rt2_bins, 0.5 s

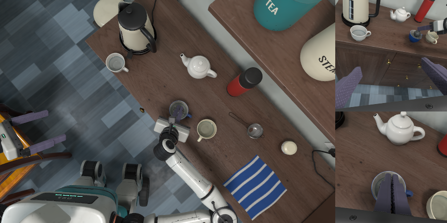R 500 -380 933, 64 -20 -75, -30 -95 0, 3. L 393 75 1097, 40 -68 -62, -60 -71 38, 128. Camera 387 -333 1962, 10 0 -100, 7 -100 0

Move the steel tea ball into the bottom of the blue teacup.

0 130 127 99 128 128 128 255 128 128 128 128 128 128 0
